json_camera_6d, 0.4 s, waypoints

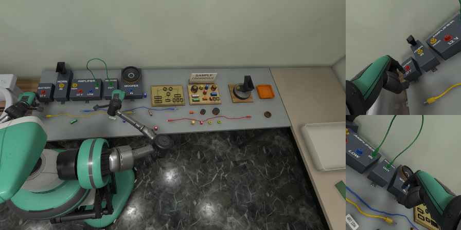R -350 -106 1190, -4 15 99, -8 -99 15, 14, tips 15 27 124, 15 67 126, 6 44 74, -10 40 66, -22 39 60. L -828 -85 1123, -22 16 96, 7 99 -14, 13, tips 15 -28 124, 15 -67 125, 7 -43 74, -10 -40 66, -21 -39 59. Base. Camera 2003, 10 -42 -90
{"right": {"position": [-0.350, -0.106, 1.190], "rotation": [-0.996, 0.070, -0.050, -0.077, -0.986, 0.150], "gripper": 0.014, "thumb": [0.015, 0.027, 0.124], "index": [0.015, 0.067, 0.126], "middle": [0.006, 0.044, 0.074], "ring": [-0.010, 0.040, 0.066], "little": [-0.022, 0.039, 0.060]}, "left": {"position": [-0.828, -0.085, 1.123], "rotation": [0.973, -0.040, 0.227, 0.074, 0.987, -0.143], "gripper": 0.013, "thumb": [0.015, -0.028, 0.124], "index": [0.015, -0.067, 0.125], "middle": [0.007, -0.043, 0.074], "ring": [-0.010, -0.040, 0.066], "little": [-0.021, -0.039, 0.059]}, "base": [0.000, 0.000, 0.000]}

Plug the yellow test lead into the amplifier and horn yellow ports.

{"right": {"position": [-0.344, -0.098, 1.198], "rotation": [-0.996, 0.091, 0.019, -0.086, -0.981, 0.173], "gripper": 0.005, "thumb": [0.015, 0.031, 0.123], "index": [0.016, 0.062, 0.125], "middle": [0.006, 0.043, 0.073], "ring": [-0.010, 0.040, 0.066], "little": [-0.021, 0.039, 0.060]}, "left": {"position": [-0.828, -0.077, 1.131], "rotation": [0.958, -0.022, 0.287, 0.073, 0.984, -0.165], "gripper": 0.013, "thumb": [0.015, -0.028, 0.124], "index": [0.015, -0.068, 0.125], "middle": [0.006, -0.043, 0.074], "ring": [-0.010, -0.041, 0.066], "little": [-0.021, -0.039, 0.060]}, "base": [0.000, 0.000, 0.000]}
